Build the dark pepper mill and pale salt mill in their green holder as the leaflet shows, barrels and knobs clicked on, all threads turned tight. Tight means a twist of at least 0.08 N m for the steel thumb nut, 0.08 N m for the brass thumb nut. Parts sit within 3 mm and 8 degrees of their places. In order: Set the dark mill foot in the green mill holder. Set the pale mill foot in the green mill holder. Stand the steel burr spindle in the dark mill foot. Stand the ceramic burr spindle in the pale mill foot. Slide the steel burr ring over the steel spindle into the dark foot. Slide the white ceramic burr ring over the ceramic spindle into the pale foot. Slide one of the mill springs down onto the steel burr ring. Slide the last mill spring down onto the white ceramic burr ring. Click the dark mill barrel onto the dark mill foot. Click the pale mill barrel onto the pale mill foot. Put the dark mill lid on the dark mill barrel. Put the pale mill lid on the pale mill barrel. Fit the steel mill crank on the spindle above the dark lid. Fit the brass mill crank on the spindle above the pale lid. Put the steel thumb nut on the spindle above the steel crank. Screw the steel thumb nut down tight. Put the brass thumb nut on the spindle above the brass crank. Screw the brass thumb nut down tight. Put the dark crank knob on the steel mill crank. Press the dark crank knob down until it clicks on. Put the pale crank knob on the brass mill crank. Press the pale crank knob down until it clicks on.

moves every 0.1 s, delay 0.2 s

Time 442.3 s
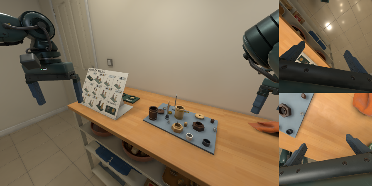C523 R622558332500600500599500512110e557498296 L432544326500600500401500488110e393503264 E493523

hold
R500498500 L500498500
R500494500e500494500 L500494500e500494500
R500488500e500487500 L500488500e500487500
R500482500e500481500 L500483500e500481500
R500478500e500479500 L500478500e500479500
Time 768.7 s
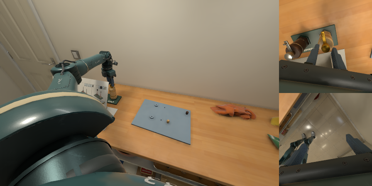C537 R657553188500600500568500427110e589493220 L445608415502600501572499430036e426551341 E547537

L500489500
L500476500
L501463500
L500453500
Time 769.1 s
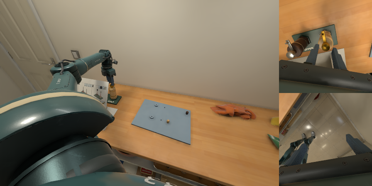C537 R657553188500600500568500427110e589493219 L445605415502600501572499430036e426550341 E547537

L501448500
L505447499
L512449497500500499500
L524460493501500499493
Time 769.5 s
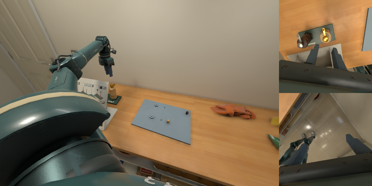C537 R657553188500600500568500427110e589493220 L446582414502600502572499430036e429545342 E547537

L539478489502500498500
L548498486502501498500
L549513485502501498500
L548522485502500497500
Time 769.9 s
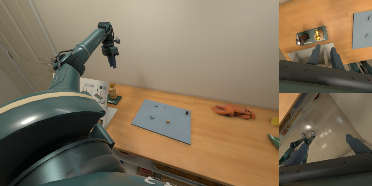C537 R657553188500600500568500427110e589493220 L457571411505600504572499430029e431543343 E547537

L548525484502500497500
L549525484502501497500
L549524485502501497500
L548525485502501497500e509505504
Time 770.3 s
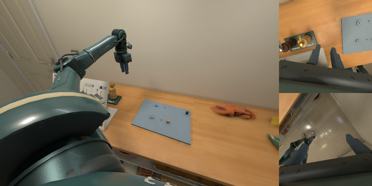C537 R657553188500600500568500427110e589493220 L478579404507599507571500430029e430546343 E547537

L547525485502501497500
L548523485502501497500
L548524485502501497500
L548524485503500497500
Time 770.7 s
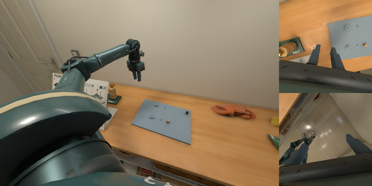C537 R657553188500600500568500427110e589493220 L498589398511599510570499429029e434549345 E547537

L547524485503500497500
L547523485502501497500
L547523485502501498500
L547524485502501498500
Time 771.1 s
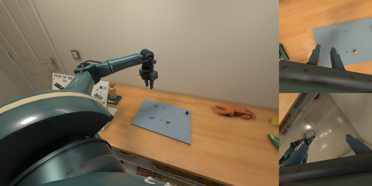C537 R657553188500600500568500427110e589493219 L518599391515598514570499428029e443553347 E547537

L548524485503501497500
L547523485503500497500
L547523485502500497500
L548523485502501497500
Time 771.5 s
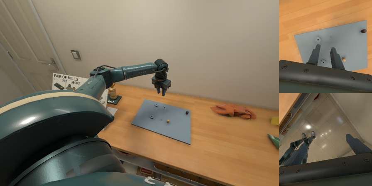C537 R657553188500600500568500427110e589493220 L541611384519597517569499428029e460560349 E547537

L548523486503501497500
L547524485503501497500
L547524485503501498500
L546523485502500498500
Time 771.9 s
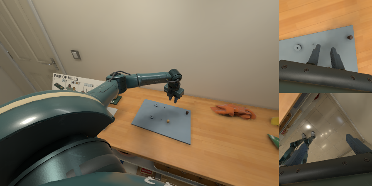C537 R657553188500600500568500427110e589493220 L559619379522596520568499427029e472564347 E547537

L544521486502500497500
L536517489502501497500
L526512492502501498500
L515507496
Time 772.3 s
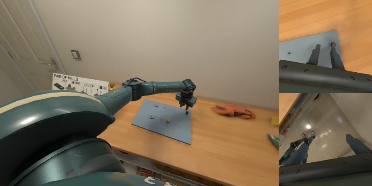C537 R657553188500600500568500427110e588493220 L578629372525594522568499427029e490569341 E547537

hold
hold
hold
hold
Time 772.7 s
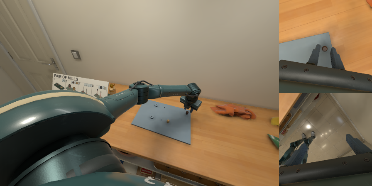C537 R657553188500600500568500427110e589493220 L583632371526594523568499426029e497571337 E547537

L500507500
L500514500
L499517500
L500515500
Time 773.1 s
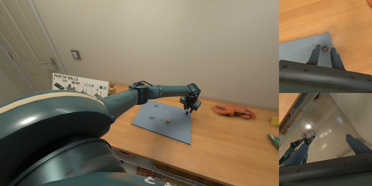C537 R657553188500600500568500427110e589493220 L583633371527594523568499426029e497571337 E547537

L500510500
L500505500
hold
hold
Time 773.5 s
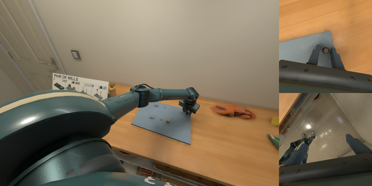C537 R657553188500600500568500427110e589493219 L583639371526594523568499426029e498573336 E547537

L500500499500500500480
hold
hold
L500500501
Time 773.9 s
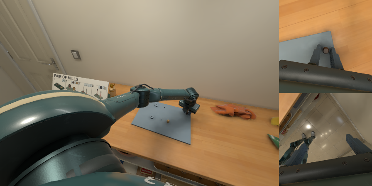C537 R657553188500600500568500427110e589493219 L583639371527594523567499426020e498574335 E547537

hold
hold
hold
L499493500
L495485502
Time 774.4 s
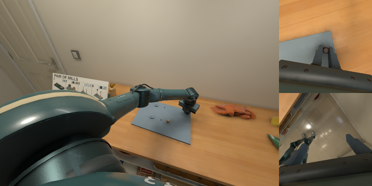C537 R657553188500600500568500427110e589493219 L583639371526594523568499426016e498574335 E547537

L482482510500502500500
L468483516500504500500
L459484520500504500500
L455484522500505501500
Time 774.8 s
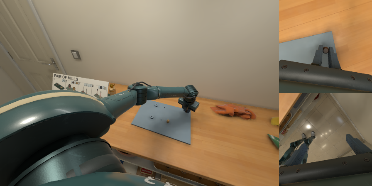C537 R657553188500600500568500427110e588493220 L580634373527594523567500425016e494572339 E547537

L454484522499505501500
L454483522499505500500
L454484522500505500500
L455484523500505500500
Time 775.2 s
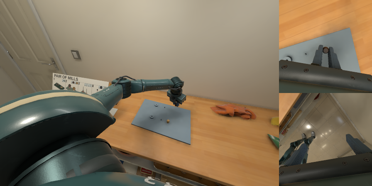C537 R657553188500600500568500427110e589493219 L562627382528594521561500421016e476568346 E547537

L455484523500505500500
L455483523500505500500
L454483522500505501500
L454483522500505501500
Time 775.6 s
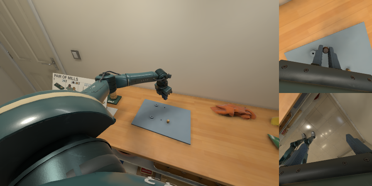C537 R657553188500600500568500427110e589493219 L543620391530593519555499417016e458564348 E547537

L455483523500505500500
L455484523500505500500
L454484523500505500500
L454484522500505500500
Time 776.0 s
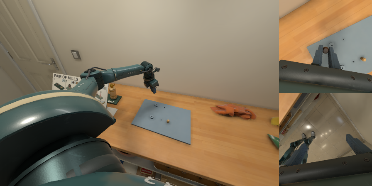C537 R657553188500600500568500427110e589493219 L523613401531593517549500413016e445560347 E547537

L455483522500505500500
L455483522500505501500
L458484521500505501500
L461486519500504500500
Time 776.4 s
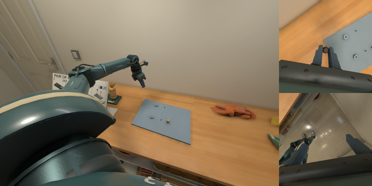C537 R657553188500600500568500427110e589493219 L504606410533593515542500409016e437556345 E547537

L471489515500503500500
L480493510
L491497505500501501500
hold
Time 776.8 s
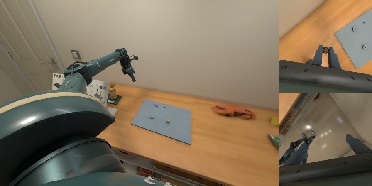C537 R657553188500600500568500427110e589493219 L487599419534593512536499407016e435553345 E547537

hold
hold
hold
B498503501
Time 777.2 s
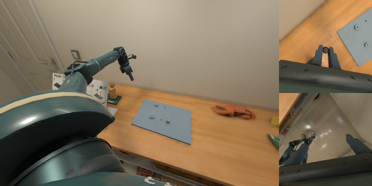C537 R657553188500600500568500427110e589493219 L485599420533594512535500407016e435553345 E547537

B496509504
B492516507
B489522510
B487527512
L499500500500500499500 B485531514
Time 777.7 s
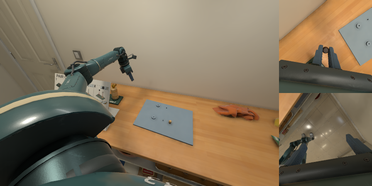C537 R656554188500600500568500427110e588493220 L485599420533594513535500407016e435553345 E547537

B483533515
L499500500 B482535516
B483535516
B483535516
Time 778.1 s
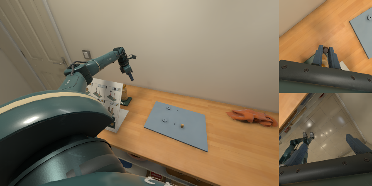C537 R657553188500600500568500427110e588493219 L485599419533593512535500407016e435553345 E547537

B484532515
B485529513
B487525511
B490520509
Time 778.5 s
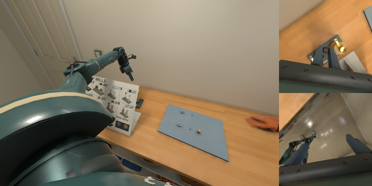C537 R657553188500600500568500427110e589493219 L485599419534593512535500406016e435553344 E547537

B494514507
B497507504
hold
hold
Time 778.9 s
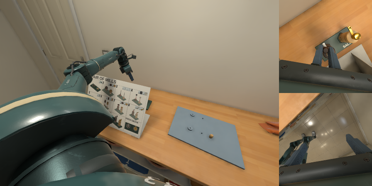C537 R657553188500600500568500427110e589493219 L485599419534593512535499406016e435553344 E547537

hold
hold
hold
L502506501
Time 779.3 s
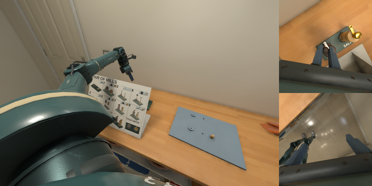C537 R657553188500600500568500427110e588493220 L485599419534593512535500407016e435553345 E547537

L505513502
L507516502
L506515502
L504512501
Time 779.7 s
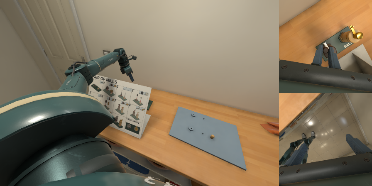C537 R657553188500600500568500427110e589493220 L487602420534593512535500406016e437555345 E547537

L502508501
L501506501
L500507500
L500508500
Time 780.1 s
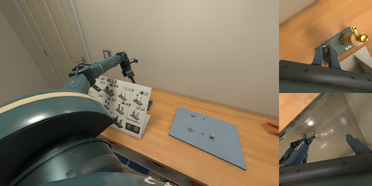C537 R657553188500600500568500427110e589493219 L488606420534593512535500406016e438556345 E547537

L499508500
L500505500
hold
hold
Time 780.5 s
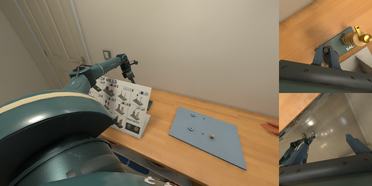C537 R657553188500600500568500427110e589493219 L488610421534593512536500407016e438557345 E547537

hold
hold
L501501500
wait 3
L500501500500499500513
L500500500
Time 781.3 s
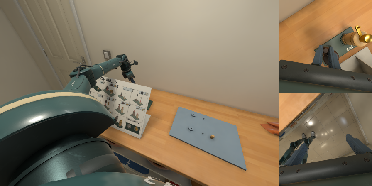C537 R657553188500600500568500427110e589493220 L488610421534593512536500407016e438557345 E547537

L500493501
L500486500499501500500
L499486499499505503500
L499492497498509505500
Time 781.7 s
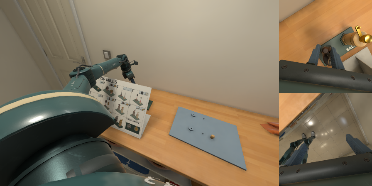C537 R657553188500600500568500427110e589493219 L489609420533593513536500407029e438557345 E547537

L499496496498512508500
L499499495498514509500
L498500495498515510500
L497501496498515510500
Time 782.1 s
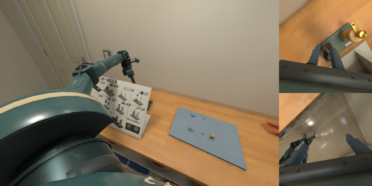C537 R657553188500600500568500427110e589493219 L488605419528596507525500403029e442555347 E547537

L498501496499515510500
L498501496500515510500
L498500497500514509500
L498500497500513508500
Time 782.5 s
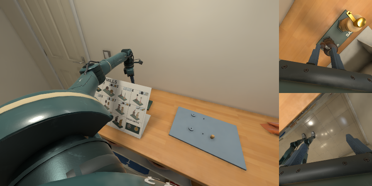C537 R657553188500600500568500427110e589493219 L487605417513599500501500400029e450554349 E547537

L499500498501510506500
L498500499501506505500
hold
L500500500500501501500
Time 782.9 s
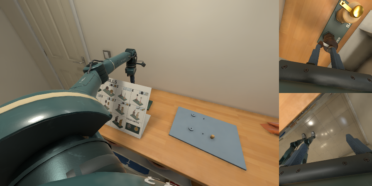C537 R657553188500600500568500427110e589493219 L486605416503600499485500401029e452553349 E547537

hold
hold
L500504500499500500500
L500508500497500501500
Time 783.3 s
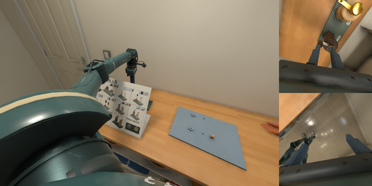C537 R657553188500600500568500427110e589493219 L486605416501600500482500402029e452553349 E547537

L500510500
L500510499
L499512499
L499514499
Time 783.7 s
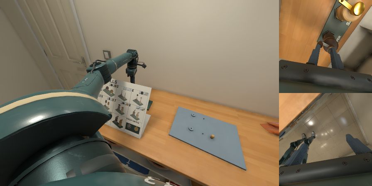C537 R657553188500600500568500427110e589493220 L486607417500600498482498402029e455553350 E547537

hold
hold
L498516499497500501500
L498517499496500502500
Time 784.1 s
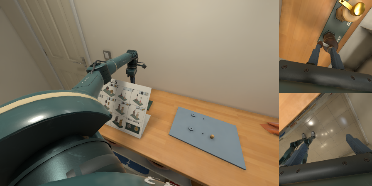C537 R657554188500600500568500427110e589493220 L487607417501600499482499402029e455554350 E547537

hold
hold
hold
hold
